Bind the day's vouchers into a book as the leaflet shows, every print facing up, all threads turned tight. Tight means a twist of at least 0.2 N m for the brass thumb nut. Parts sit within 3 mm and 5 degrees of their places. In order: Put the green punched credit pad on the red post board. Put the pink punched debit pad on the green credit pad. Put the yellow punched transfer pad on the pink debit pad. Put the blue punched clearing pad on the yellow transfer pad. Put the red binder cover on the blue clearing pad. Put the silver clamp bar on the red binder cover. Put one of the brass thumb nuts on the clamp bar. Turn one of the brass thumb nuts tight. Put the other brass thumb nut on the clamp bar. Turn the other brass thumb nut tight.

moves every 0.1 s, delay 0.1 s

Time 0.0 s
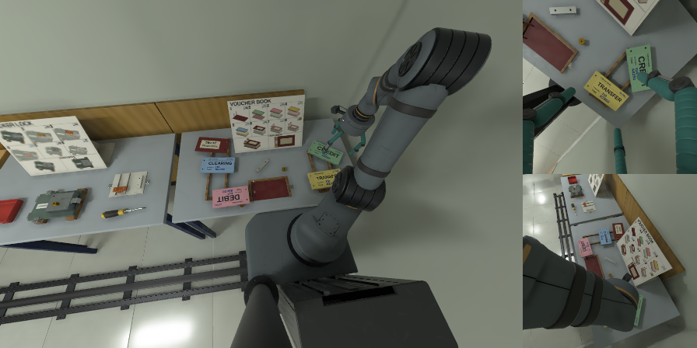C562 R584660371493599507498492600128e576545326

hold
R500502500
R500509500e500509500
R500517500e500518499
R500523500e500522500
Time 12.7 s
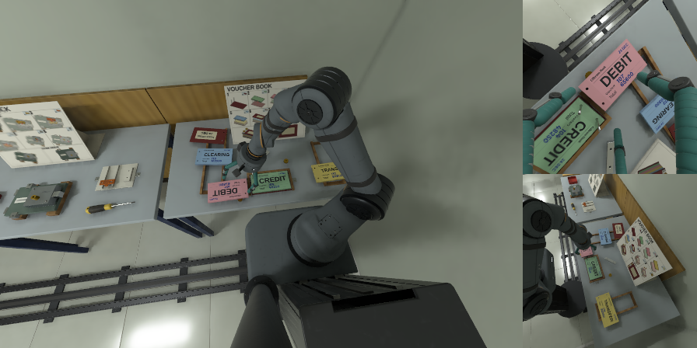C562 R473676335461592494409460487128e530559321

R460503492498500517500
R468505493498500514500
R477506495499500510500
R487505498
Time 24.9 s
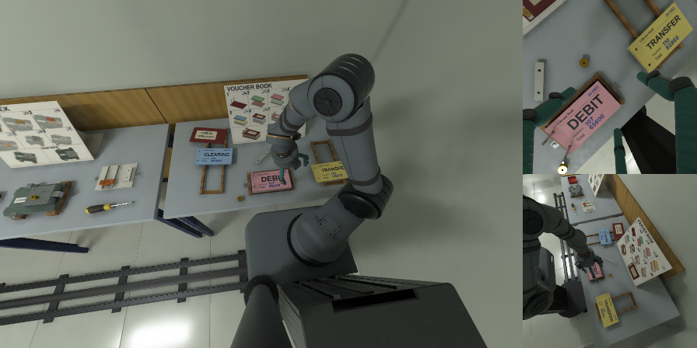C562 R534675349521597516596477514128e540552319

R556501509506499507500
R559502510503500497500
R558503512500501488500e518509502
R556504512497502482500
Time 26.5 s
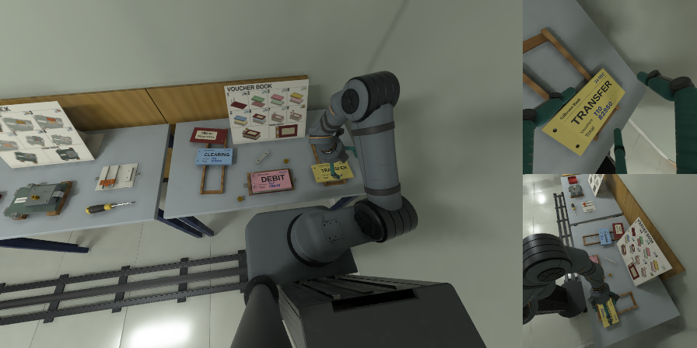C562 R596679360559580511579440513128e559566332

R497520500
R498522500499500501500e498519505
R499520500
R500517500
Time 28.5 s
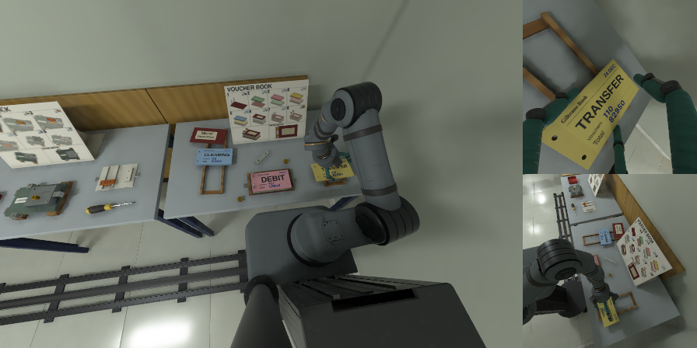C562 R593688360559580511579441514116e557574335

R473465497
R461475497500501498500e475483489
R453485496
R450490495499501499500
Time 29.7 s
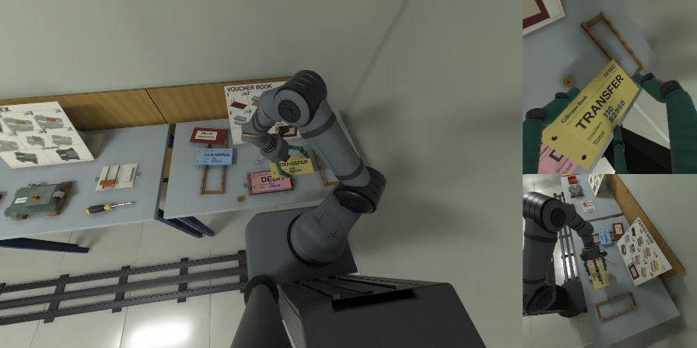C562 R535672354560579509579439511116e522565328

R468506497500500501500
R483503498
hold
hold
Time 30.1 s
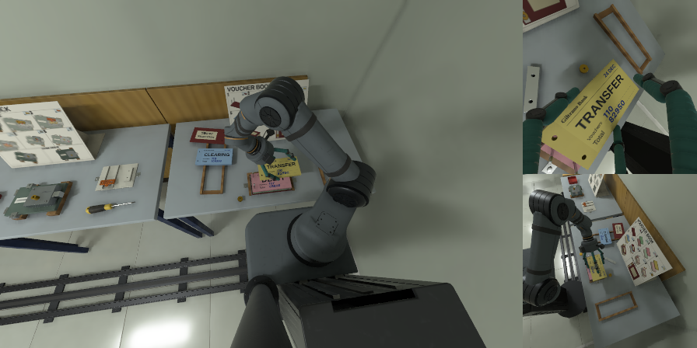C562 R523674352560580509579440511116e511569329

R501500500
hold
hold
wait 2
R491501493
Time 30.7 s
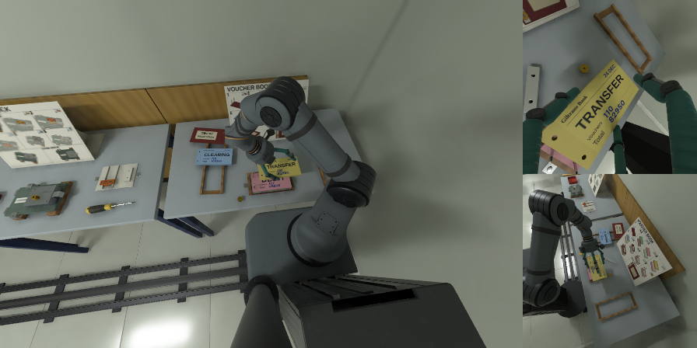C562 R523674352559580509579440511116e512568329

R483502485499501500500
R479502482
R481503484e489505491
R489505490
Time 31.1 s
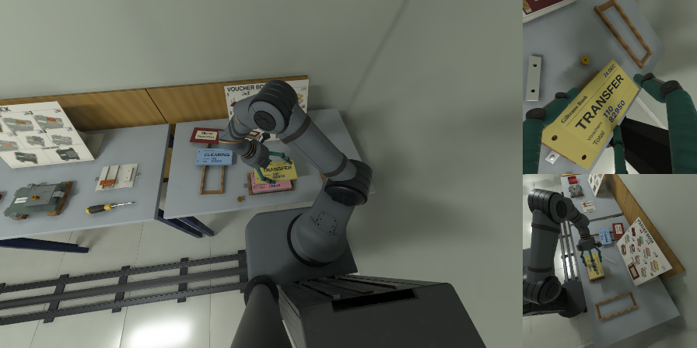C562 R518675347560580508579440511116e507569326

R497507496
R500507500
R500507500
R500506500
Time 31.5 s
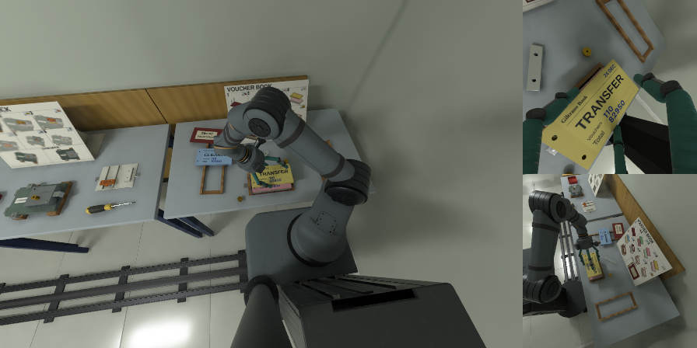C562 R515678344560580508579440511116e504572325

R500505500
R500503500
R500501500
hold
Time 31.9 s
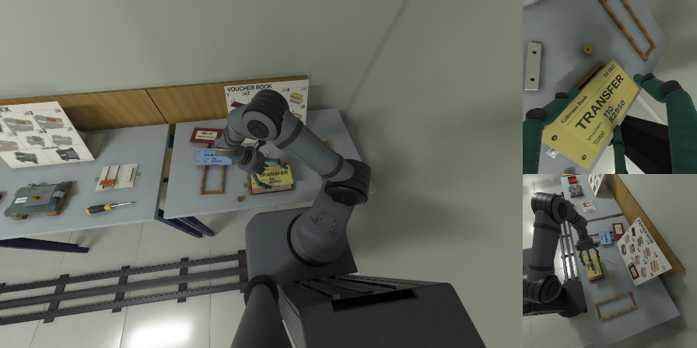C562 R515680344560580508579440511116e504574325

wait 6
R500500500
R500502500
R500503500
R500504500
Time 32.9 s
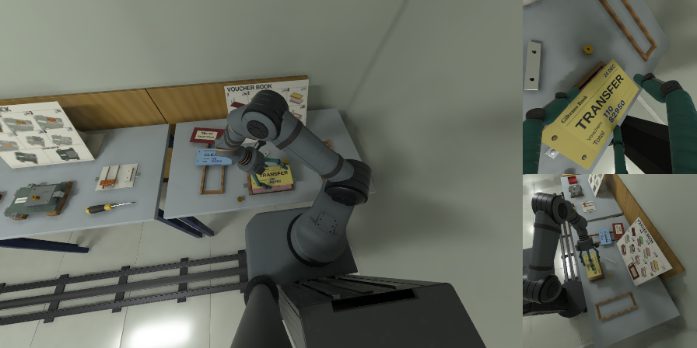C562 R515681344560580508579440511116e503574326

R500504500
hold
hold
R500500500
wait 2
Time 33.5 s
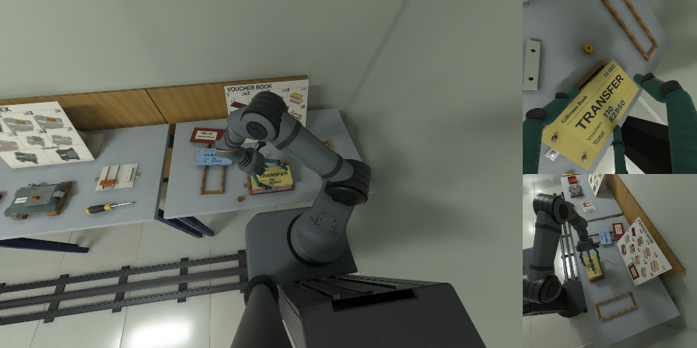C562 R515682344559580508579440511116e503575326

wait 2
R500509499
R500517499
R499517500
R499512500
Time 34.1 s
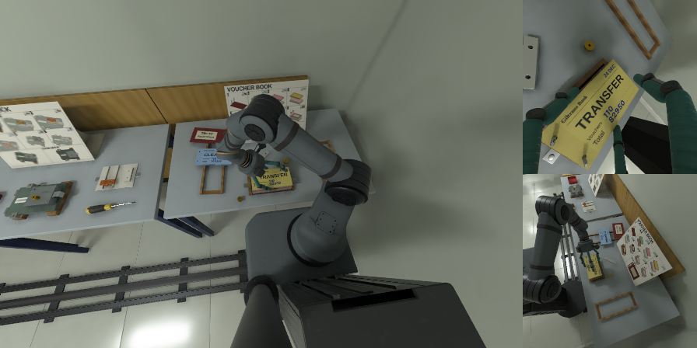C562 R515686344560580508579440511116e501578326

R500506500
hold
hold
hold
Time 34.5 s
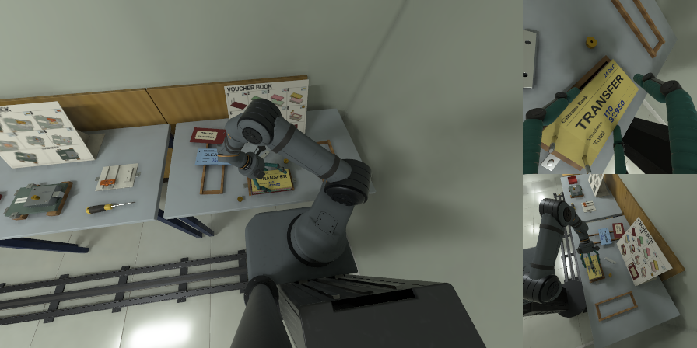C562 R515689344560580508579440511116e500581327

hold
R500500500500500500512
hold
hold
hold
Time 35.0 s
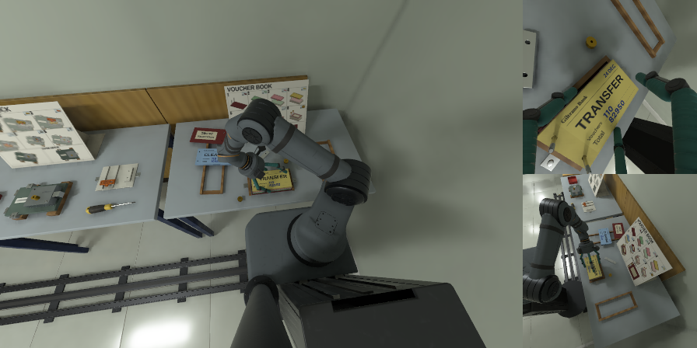C562 R515689344560580508579440511127e500581327

hold
hold
R500490500
R500479500
R500471500
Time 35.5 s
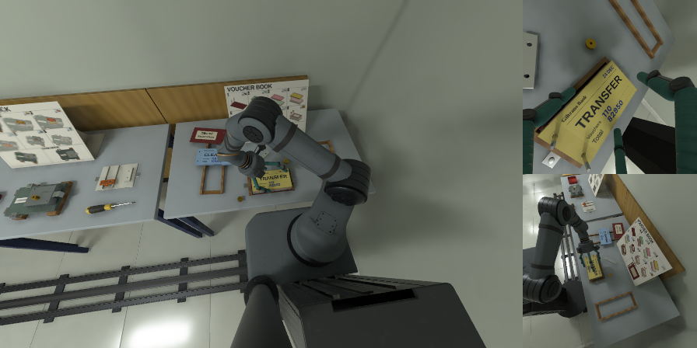C562 R515686344559580508579440511128e501579327

R500469500e511481495
R500473500
R500479500
R500489500
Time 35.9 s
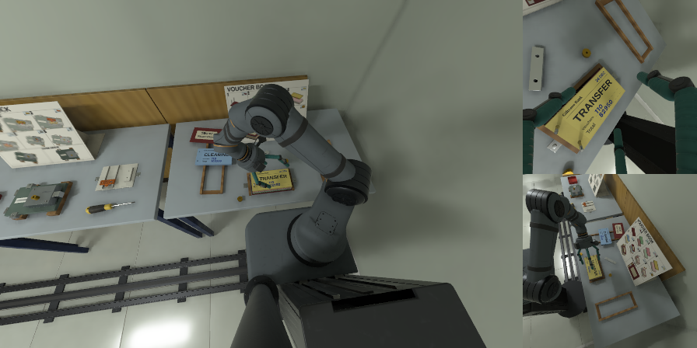C562 R515674344559580508580441511128e506570325

R500497500
hold
hold
B500502499
B500509496
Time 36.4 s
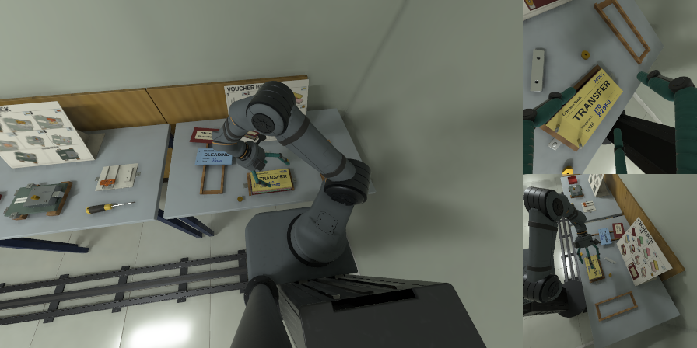C562 R515672344560580508579440511128e506568324

B500520491
B500531486
B499540482
B498547478
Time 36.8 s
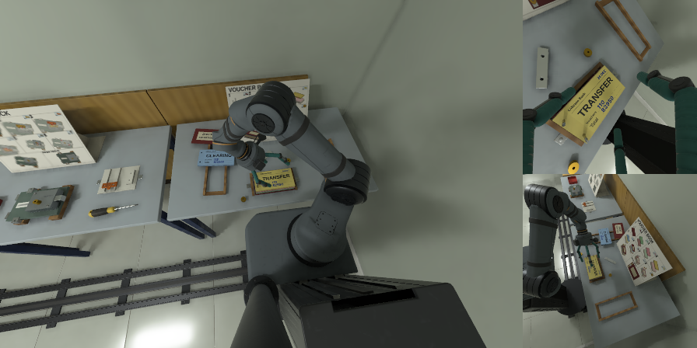C562 R514672344559580508579440511128e506568324

B498554475
B497559472
B495563471
B493565470
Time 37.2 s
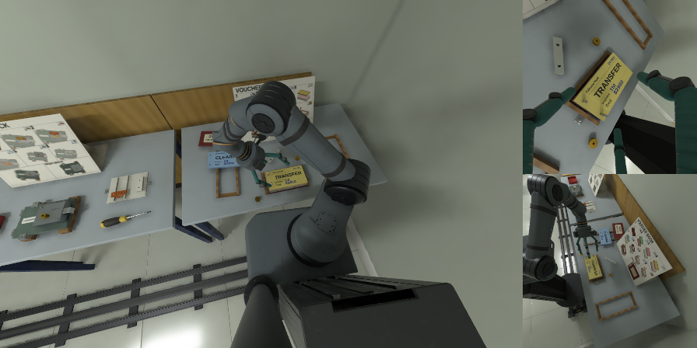C562 R515672344559580508579440511128e506568324

B492565469
B491564470
B489560472
B488555474
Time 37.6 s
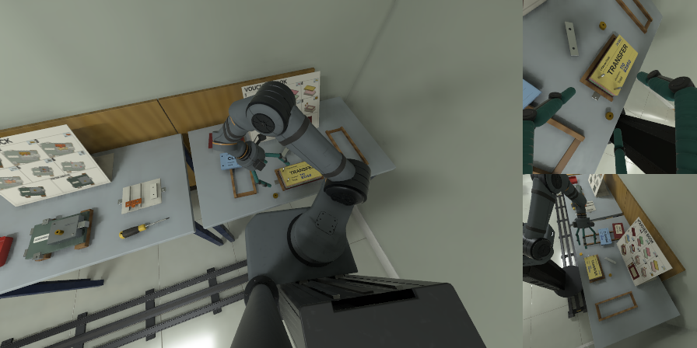C562 R515672344560580508579440511128e507568324

B489549476
B490542480
B491534484
B494524488
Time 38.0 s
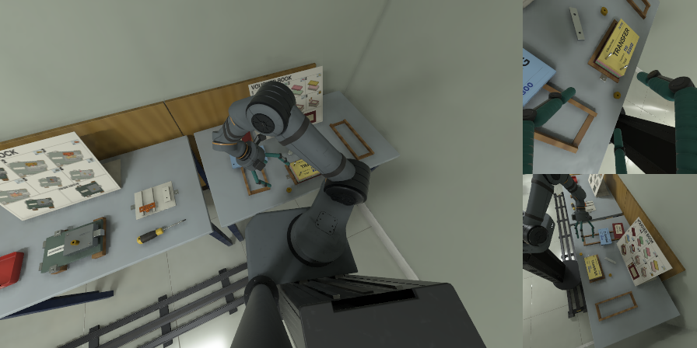C562 R515672344560580508579440511128e507568324

B496514493
hold
hold
hold
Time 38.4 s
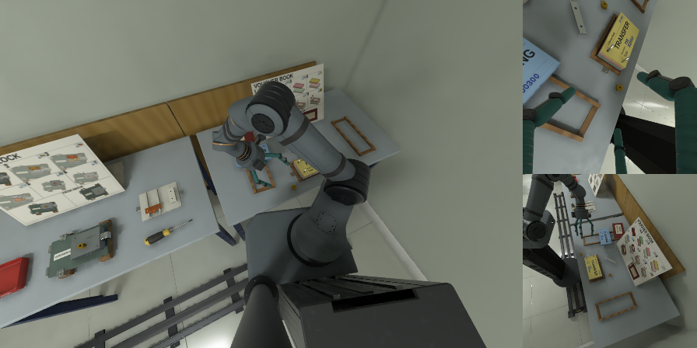C562 R515672344560580508579440511128e507568324

hold
hold
hold
hold
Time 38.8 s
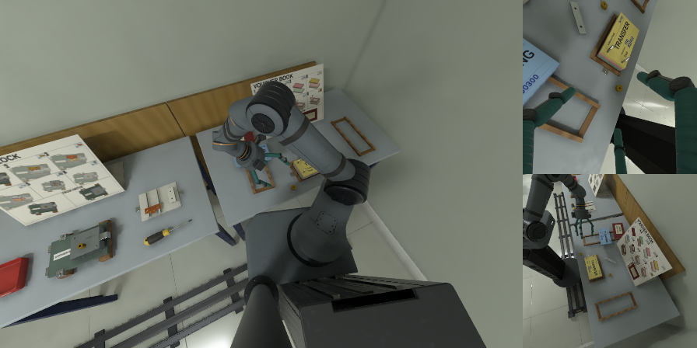C562 R515672344560580508579440511128e506568324

R497500504500499506500
R493501509501498514500
R491501513502497520500
R488500516503496525500
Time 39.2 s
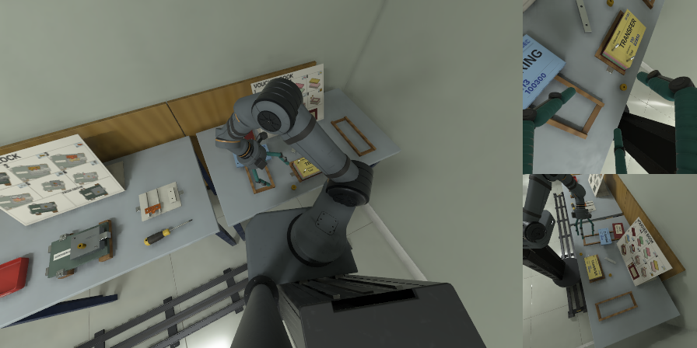C562 R513672346551585509584448512128e512565324

R486499517504496526500
R486499518506495526500
R484500521508495526500
R482500524508495523500
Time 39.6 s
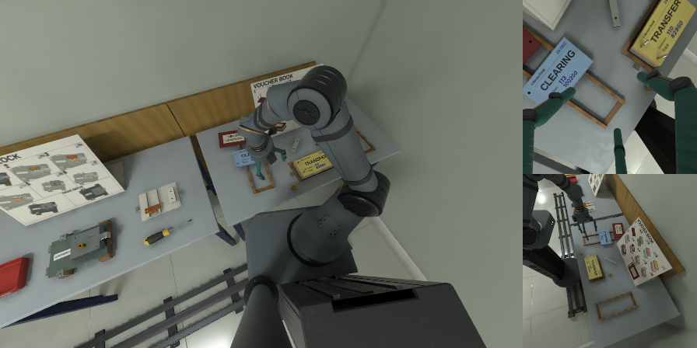C562 R507672353515597517597482517128e530557319

R478503532506494513500
R475507540504495501500e487516520
R479510536500497489500
R486509526497499479500
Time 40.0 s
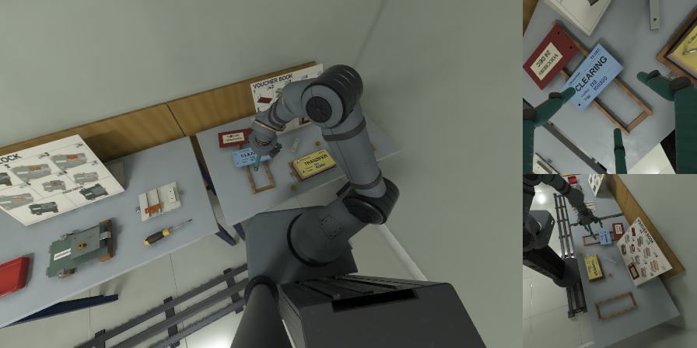C562 R497673367494596526597499524128e533559323

R490508520497501475500
R491507517498502473500
R492507516498501473500
R492506515499501474500
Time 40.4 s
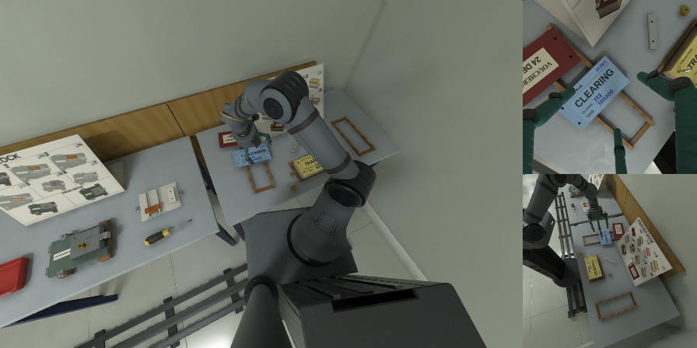C562 R493677377527594521592468524128e510571336

R494505512500501479500
R496503508500500485500
R499501503500500492500
R500500501501500497500
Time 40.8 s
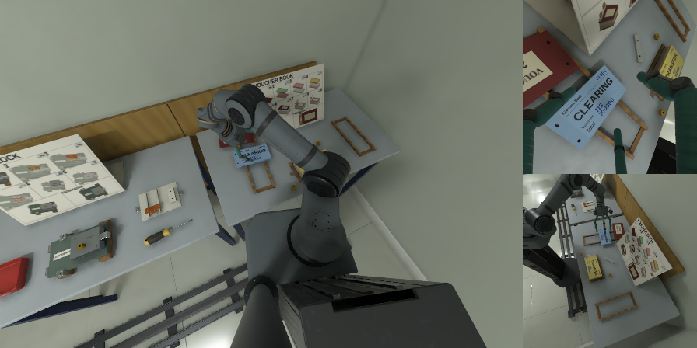C562 R490679382555582518578442525128e490584344

hold
hold
R500510500
R500520501
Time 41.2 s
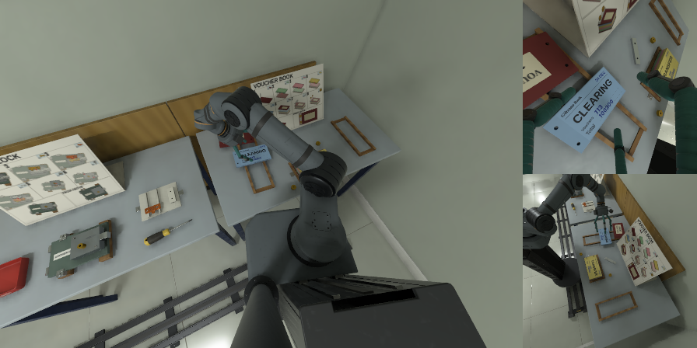C562 R490679383557580518576440524128e488585344

R500523502500500501500
R500520501e501517502
R500517500e501516501
R500515500e499510501
